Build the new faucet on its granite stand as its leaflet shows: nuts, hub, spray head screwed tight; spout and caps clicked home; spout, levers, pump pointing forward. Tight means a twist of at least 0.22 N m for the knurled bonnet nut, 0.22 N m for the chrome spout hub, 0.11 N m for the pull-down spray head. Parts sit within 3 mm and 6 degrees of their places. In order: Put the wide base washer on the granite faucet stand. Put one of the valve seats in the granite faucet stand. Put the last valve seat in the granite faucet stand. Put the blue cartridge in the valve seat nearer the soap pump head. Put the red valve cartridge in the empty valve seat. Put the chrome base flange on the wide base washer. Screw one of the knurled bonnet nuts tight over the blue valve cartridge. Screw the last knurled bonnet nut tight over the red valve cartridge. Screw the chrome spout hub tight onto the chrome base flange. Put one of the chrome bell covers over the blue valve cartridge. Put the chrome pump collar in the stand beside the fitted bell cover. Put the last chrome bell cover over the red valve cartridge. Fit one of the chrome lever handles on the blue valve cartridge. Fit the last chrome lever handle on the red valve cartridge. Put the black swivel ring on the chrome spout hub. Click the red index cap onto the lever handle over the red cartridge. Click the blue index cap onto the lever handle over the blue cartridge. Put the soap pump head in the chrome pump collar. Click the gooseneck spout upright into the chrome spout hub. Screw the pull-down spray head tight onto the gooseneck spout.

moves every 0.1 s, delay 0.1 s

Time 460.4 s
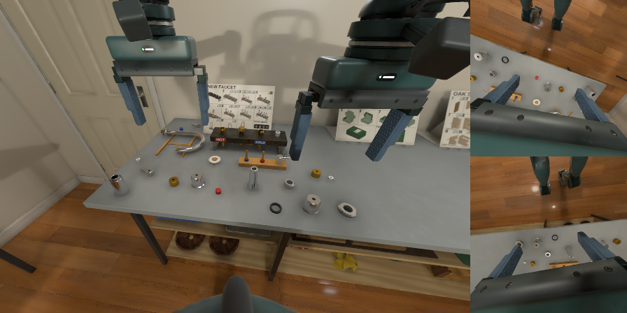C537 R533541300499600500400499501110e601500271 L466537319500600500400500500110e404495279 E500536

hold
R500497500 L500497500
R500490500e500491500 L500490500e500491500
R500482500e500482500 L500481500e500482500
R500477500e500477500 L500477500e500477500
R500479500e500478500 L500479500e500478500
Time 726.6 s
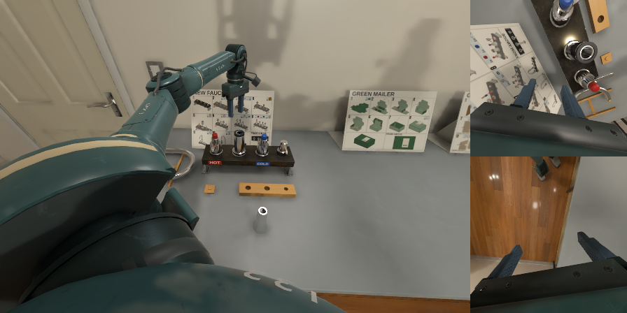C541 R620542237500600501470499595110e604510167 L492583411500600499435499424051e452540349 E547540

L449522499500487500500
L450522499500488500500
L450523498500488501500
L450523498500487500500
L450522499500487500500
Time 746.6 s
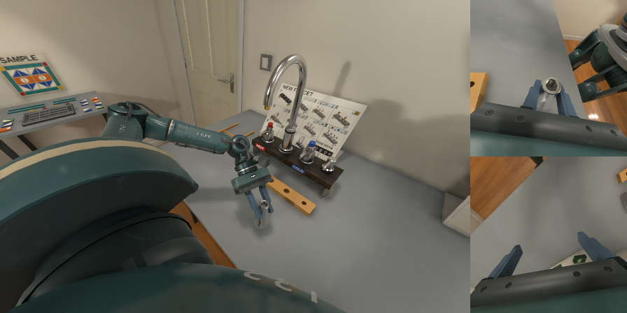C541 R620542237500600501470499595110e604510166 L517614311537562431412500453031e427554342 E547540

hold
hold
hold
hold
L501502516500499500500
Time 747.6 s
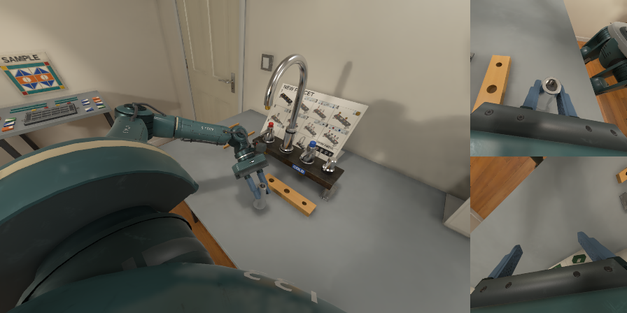C541 R620542237500600501470499595110e604510167 L518616332541562433415499447031e430556343 E547540

L504483552500495500500
L504472547500495500500
L504459537501495500500
L503451526500495500500
L502445516500495500500e497481501
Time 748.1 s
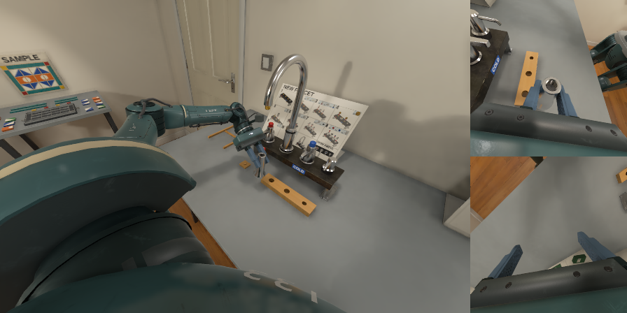C541 R620542237500600501470499595110e604510166 L520602356547562437420500440031e436555345 E547540

L501443508500495500500
L501445503500495500500
L501449501500496500500
L500461500500497500500
L500474500
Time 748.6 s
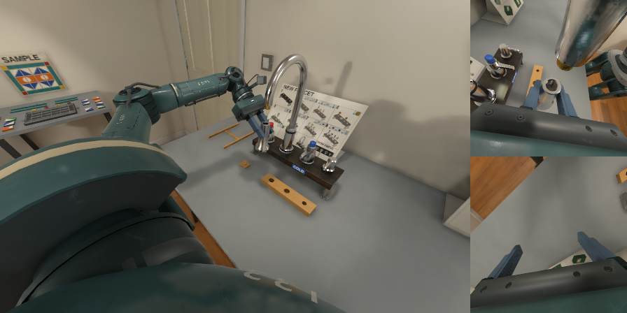C541 R620542237500600501470499595110e604510167 L521574360552562441425500434031e434547345 E547540

L500485500499499499500
L501491500
L501495500
L500498500
hold
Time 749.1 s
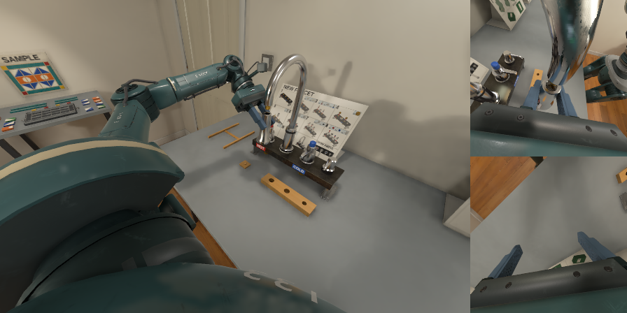C541 R620542237500600501470499595110e604510167 L521568360553561441426500432031e434545345 E547540

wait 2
L500495500
L500490500501500501500
L500488500
L500490500
L500491501
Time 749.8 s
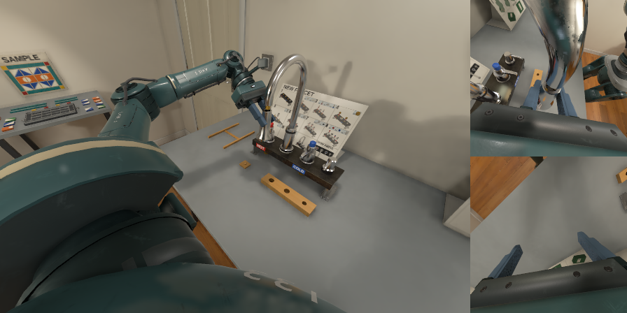C541 R620542237500600501470499595110e604510167 L521565360553562442426499432031e434544345 E547540

L500491500
hold
hold
L500498501499492499500
L501498502499483499500
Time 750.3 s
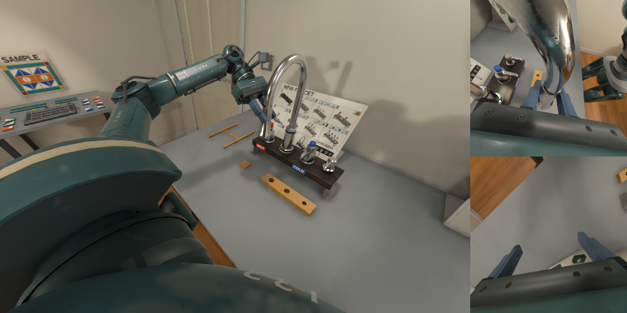C541 R620542237500600501470499595110e604510166 L521562360552562442426500433031e435543345 E547540

L501498503500473500500
L502498504500467500500
L501498505500463500500
L501499505500461500500
L500499505500461500500
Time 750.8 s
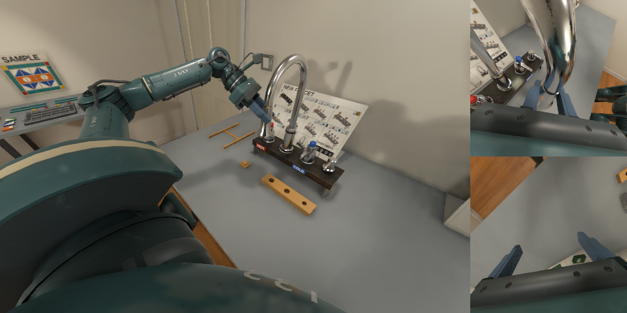C541 R620542237500600501470499595110e605510167 L522562361573562473466499406031e419544338 E547540

L499499505500463500500
L499499505500463500500
L498499505501463500500
L498499504501463500500
L497500504500462500500
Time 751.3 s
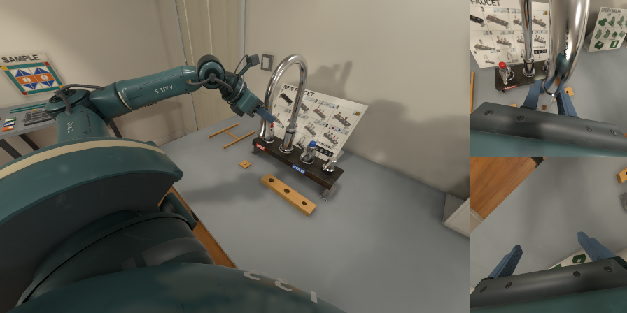C541 R620542237500600501470499595110e604510167 L522562363574563526533500406031e410543332 E547540

L497500504500463500500
Re500500500 L496499504500463500500e536495523
L496499503500462500500e546493526
L496499503501462500500e552491525
L496499502501470500500e545495518
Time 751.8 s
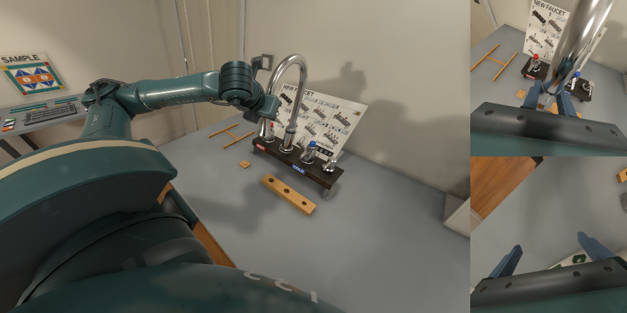C541 R620542237500600501470499595110e604510167 L520562365541562567585500448031e425542341 E547540

L497499501501478500500
L498501500500488500500
L499503500
L499504500
hold
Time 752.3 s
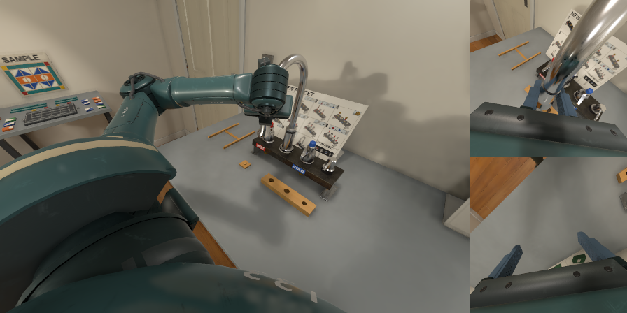C541 R620542237500600501470499595110e604510167 L519562366516562577598500479031e440540347 E547540

hold
L499504500499500501522
hold
L500502500500500500500
hold
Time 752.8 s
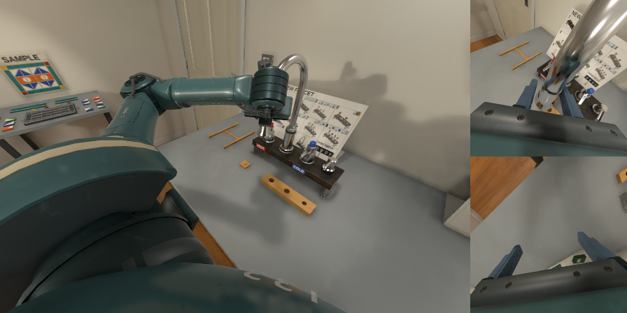C541 R620542237500600501470499595110e604510167 L519563366516562577598500480049e440541347 E547540

hold
hold
L501499500500505500500
L502497500500514500500
L503497499499526500500
L503499498499537500500
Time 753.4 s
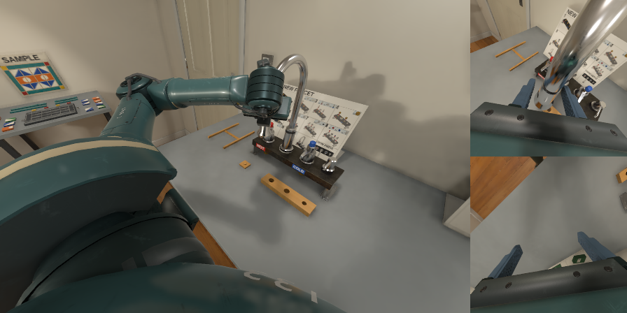C541 R620542237500600501470499595110e604510167 L519562366523562575596500471053e436541346 E547540

L503500497500542500500
L503500496500544500500
L504499496500543499500
L503499496500540499500
L502498497500538499500
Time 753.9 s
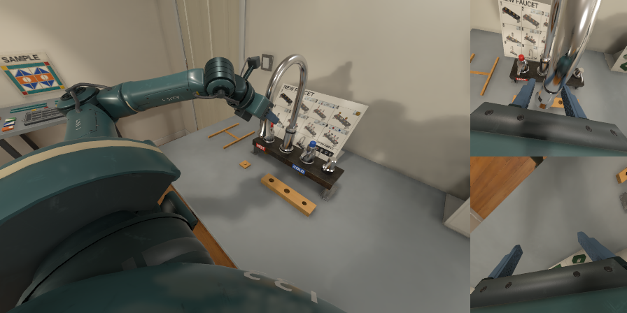C541 R620542237500600501470499595110e604510167 L521562364566563542554500416053e412543333 E547540

L501499497500536499500
L501499497500537499500
L501500495500540500500
L500500494500543500500
Re500500500 L499500493500545499500e537498523
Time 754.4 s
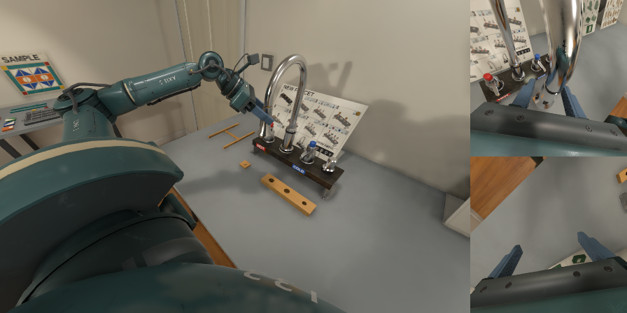C541 R620542237500600501470499595110e604510167 L522562362577563491489500401053e414544335 E547540

L498499494500545499500
L498499495500546499500
L497501496500543500500
L497500497500535500500
L497500498501524500492
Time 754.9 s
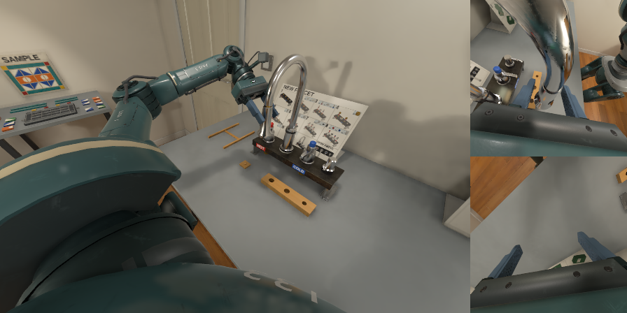C541 R620542237500600501470499595110e604510167 L520562360548561437420500440053e439543347 E547540

L498500499501512501500
L500500499501504501492
L500501500500500500492
L500501500500500500492
L500500500500500500492
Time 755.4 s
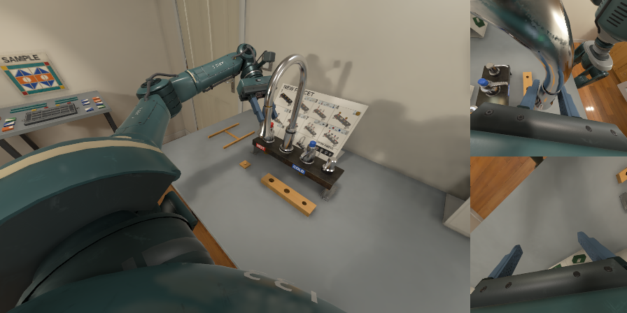C541 R620542237500600501470499595110e604510167 L520562359532562428409500459037e448543349 E547540

L500500500500500500492
hold
L500500500500497500500
L501500500500491500492
L502500501500482500500
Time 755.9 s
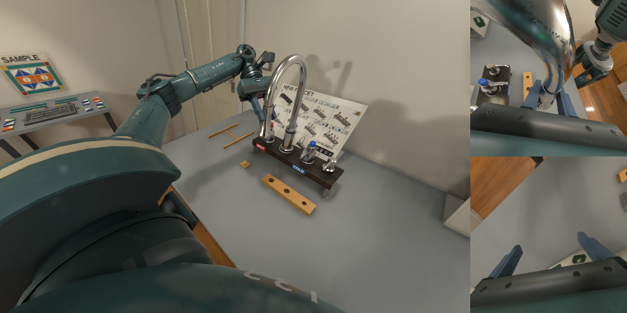C541 R620542237500600501470499595110e604510167 L520562359533562429410500457030e447543349 E547540

L502500502500472500500
L503500503500465500500
L503500503500462500500
L502500504500462500500
L502500504500461500500
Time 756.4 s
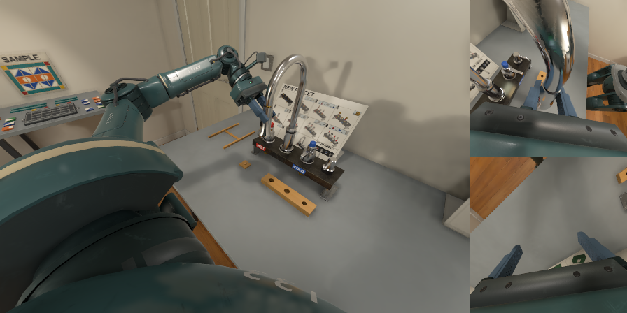C541 R620542237500600501470499595110e605510167 L521562360564562454442500419030e427544343 E547540

L501501505500462500500
L501501505500462500500
L500501505500462500500
L499501505500464500500
L499501505500464500500
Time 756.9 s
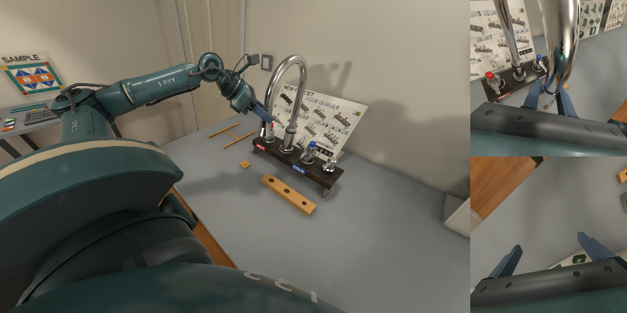C541 R620542237500600501470499595110e605510167 L522562363578562506508500400030e411544333 E547540

L498502504500464500500
L498502504500464500500
L497502504499462500500
Re500500500 L497501504499462500500e538495525
L496501504499461500500e547493527
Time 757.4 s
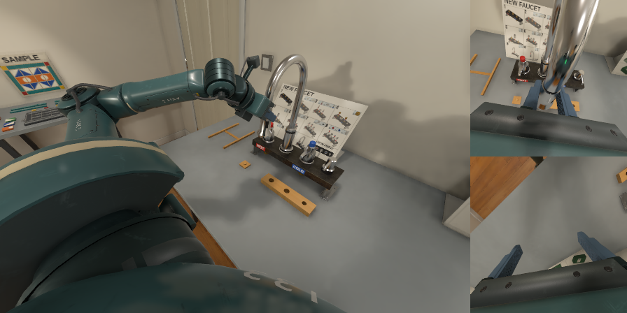C541 R620542237500600501470499595110e604510167 L521562365558562553567500426030e416543336 E547540

L496501503499464500500e551493524
L496501503500470500500e546495518
L497501502500479501500
L498501501500490501500
hold
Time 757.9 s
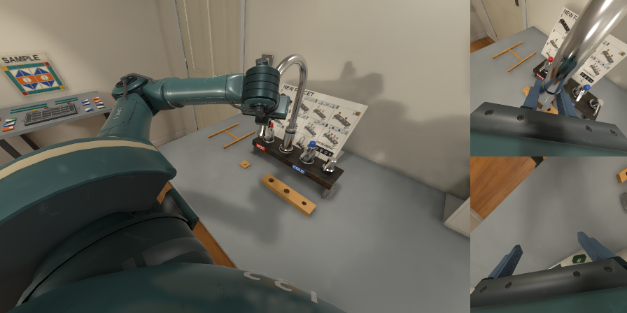C541 R620542237500600501470499595110e604510167 L519562366521561576597500474030e437541346 E547540

hold
L499501501500500501522
hold
hold
L500500500500500500500
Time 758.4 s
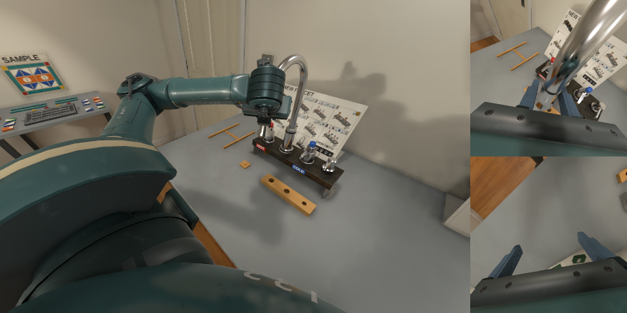C541 R620542237500600501470499595110e604510167 L519562366519562577597500476043e439541347 E547540

hold
hold
L501500500500503500500
L502500499500512500500
L503500499499523500500
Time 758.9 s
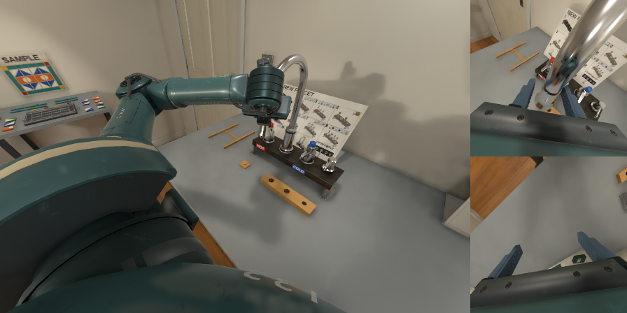C541 R620542237500600501470499595110e604510167 L519562366521562576596500473052e438541347 E547540

L503500498499537500500
L504501497499545500500
L503500496500545500500
L503499496500541499500
L503499496500539499500
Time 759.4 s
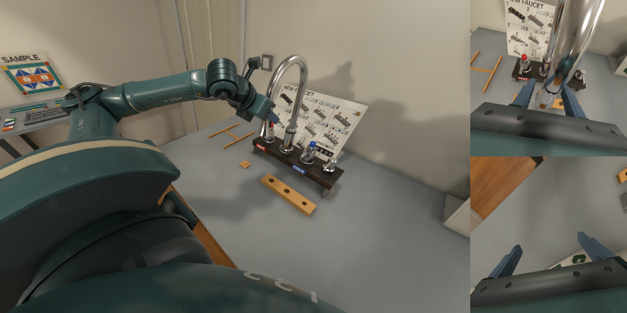C541 R620542237500600501470499595110e605510167 L521562364563563545558500419052e415543335 E547540

L502499496500537499500
L501499496500536499500
L501500496500537499500
L501500495500540500500
L500500494500545500500
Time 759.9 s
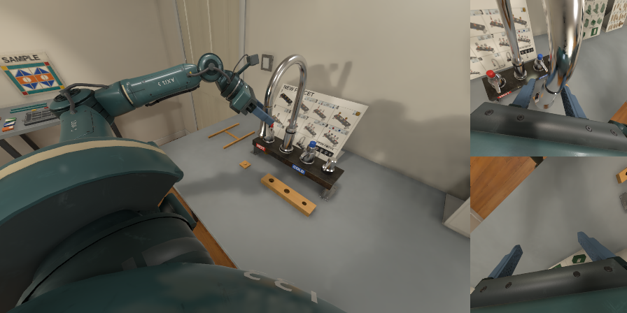C541 R620542237500600501470499595110e604510167 L522562363578562496495499400052e412544333 E547540

Re500500501 L499499494500549499500e542498526
L498499494500550499500
L497499495501548499500
L497501495500539500500
L497500497500527500492
